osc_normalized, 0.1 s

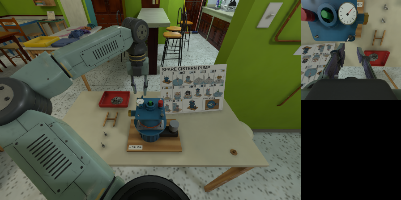R 673 50 255, 0 0 -100, 0 100 0, 34. Base. Head 0 43. Camera 239 0 594, 73 0 -68, 0 -100 0

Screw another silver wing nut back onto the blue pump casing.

[-0.090, 0.004, -0.001, -0.002, 0.002, 0.015, 0.43, 0.000, 0.000, 0.000, 0.000, 0.000]
